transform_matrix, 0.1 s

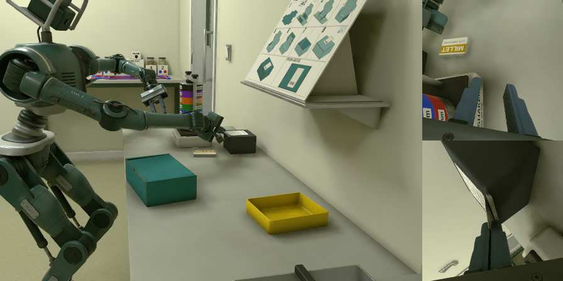R 681 125 92, 42 84 -34, -42 -15 -89, 0. L 410 192 142, 39 -60 -70, -89 -7 -45, 30. Base. Camera 753 -1449 464, -7 96 -26, 100 8 2
right matrix: 0.801 -0.423 0.425 0.681 -0.523 -0.147 0.840 0.125 -0.292 -0.894 -0.339 0.092; gripper: 0.000
left matrix: -0.223 -0.892 0.393 0.410 -0.797 -0.066 -0.601 0.192 0.562 -0.447 -0.696 0.142; gripper: 0.030
base: 0.000 0.000 0.000

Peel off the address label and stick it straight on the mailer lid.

right matrix: 0.799 -0.427 0.423 0.678 -0.524 -0.150 0.839 0.125 -0.295 -0.892 -0.344 0.101
